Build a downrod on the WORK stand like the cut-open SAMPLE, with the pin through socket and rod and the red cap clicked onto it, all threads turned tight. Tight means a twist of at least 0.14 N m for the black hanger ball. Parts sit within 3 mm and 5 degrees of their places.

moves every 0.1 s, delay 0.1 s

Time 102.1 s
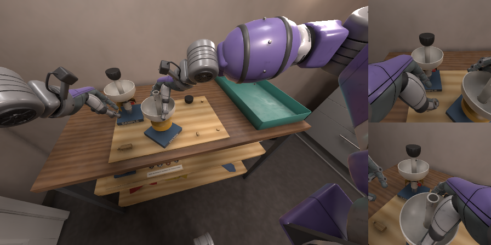C547 R477570337459589481460501592096t516480619i522613620m504613622r488609621e581516313 L445566326546585526549500413016t515475624i515431626m507456574r490460566e386535234 E476547

R502498501500500500500t500490494i500511492m500511492r500514490
R511489505i500509494r500512492
R520478509t499494496r500509493
R526472511t499498498r500504497
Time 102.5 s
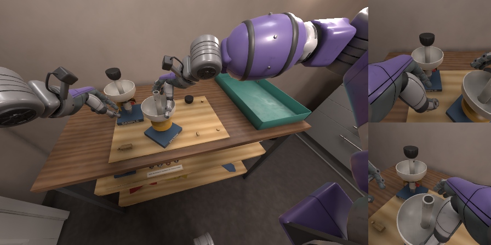C547 R480567338459589481460501592096t516470613i522623613m504623614r487622612e583516312 L445567326546585526549500413016t515475624i515431626m507456574r490460566e386535234 E476547

R525474510
R515484507
hold
R500500501
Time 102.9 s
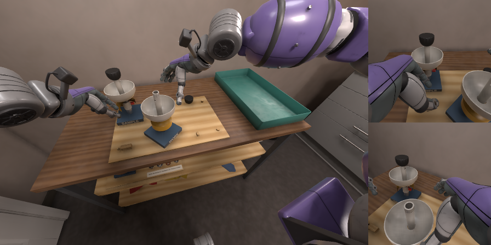C547 R488558341459589481460501592096t515469612i522624612m504624613r487624610e590514307 L445566326546585526549500413016t515475624i515431626m507456574r490460566e386535234 E476547

R500500500
hold
Rt500502502i500497502m500499501r500499500
Rt500507505i501492506m500495504r499482505
Rt501513509i502484511m501488509r500436497
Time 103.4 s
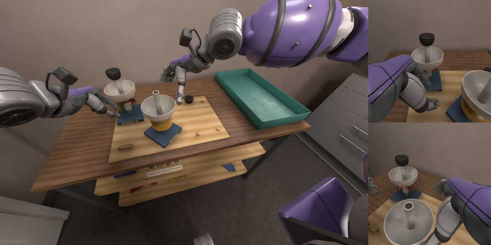C547 R488558341459589481460501592096t515471614i522621614m504623615r487620611e590514307 L445566326546585526549500413016t515475624i515431626m507456574r490460566e386535234 E476547

Rt501515509i502490508m502485510r502422472
Rt501512506i501489506m502487508r503439455
Rt500507503m501492504r503475462
hold
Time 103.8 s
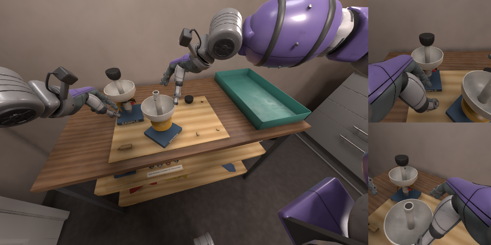C547 R488558341459589481460501592096t516486622i524608624m506609625r489542580e590514307 L445566326546585526549500413016t515475624i515431626m507456574r490460566e386535234 E476547

Rr501499493
R502502502501500499500t500503501i500497501m500497500r500500495
R510511515502499496500t500509502i500491501m500491500r500500496
R519521528503498493500t500512502i500488501m500488500
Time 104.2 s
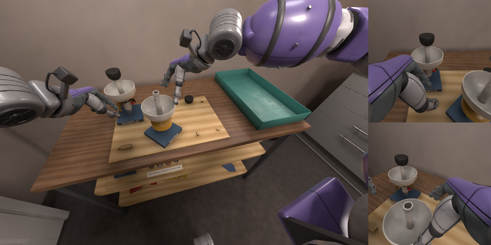C547 R489560344462591482460501591096t516490624i523601626m506603625r490540567e591515307 L445566326546585526549500413016t515475624i515431626m507456574r490460566e386535234 E476547

R524526535504498491500t499511501i500490500m500488500e500504501
R524525536505498491500t499509500m500494500e498503502
R521526537506498490500t500504500i500501500r500500499e494505505
R518527538505498490500t500499500i500500499m500498500r500500499e489504508
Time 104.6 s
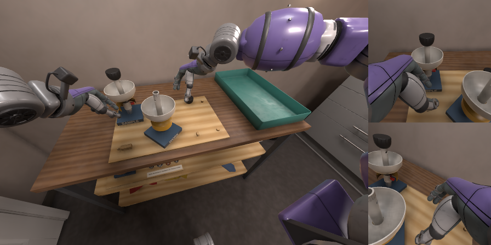C547 R499570357473595486457501590075t515502625i523591626m506593625r490540566e590516308 L445567326546585526549500413016t515475624i515431626m507456574r490460566e386535234 E476547

R514526540505498490500t500503500i500497500m500496500r500499500
R511526540505499491500t500502500i500497500r500500501
R508527542506499491500i500497500
R505527543506498491500t500499500i501500500
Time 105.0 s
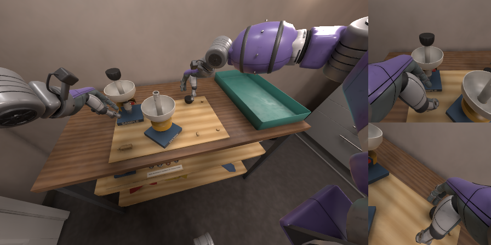C547 R505582374487599493455501589070t515504625i523589626m506589625r490540566e584519312 L445567326546585526549500413016t515475624i515431626m507456574r490460566e386535234 E476547

R502526543505498491500t500507500i500496500m500495500r500500498
R502524540505498491500t500499500i501500500m500499500r500500499
R501515525504499494500t500501500i500499500m500498500
R500504509i500501500m500502500r500500501
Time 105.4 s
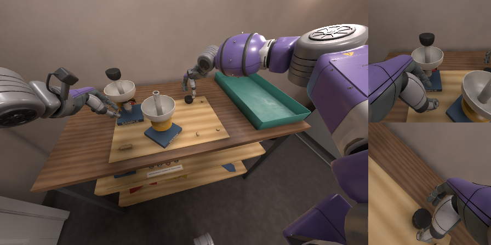C547 R507593392500600499452501588066t515506625i524587626m506586625r490540565e570524318 L445567326546585526549500413016t515475624i515431626m507456574r490460566e386535234 E476547

hold
hold
R499513500
R500525500500500501500
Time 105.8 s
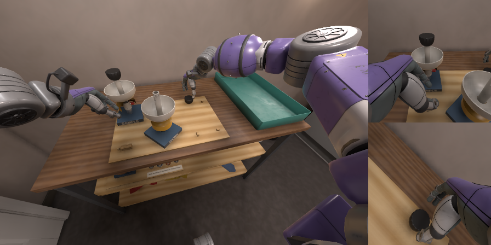C547 R507593393500600500452500588067t515505625i524588626m506588625r490540566e568525319 L445567326546585526549500413016t515475624i515431626m507456574r490460566e386535234 E476547

R500526499
R500518500i500498500m500497500
R500509500t500502500i500496500m500495500
Rm500495500
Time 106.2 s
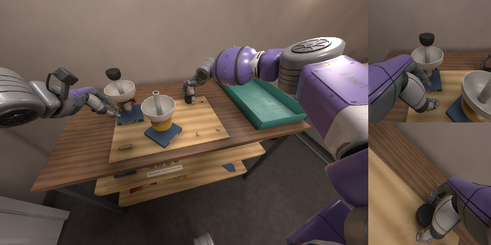C547 R507603393500600500452500588066t515505625i524587626m506587625r490540566e567529320 L445567326546585526549500413016t515475624i515431626m507456574r490460566e386535234 E476547

Ri500496500m500495500
Rt500502500i500496500m500495500
Ri500496500m500495500
Rt500502500i500495500m500495500
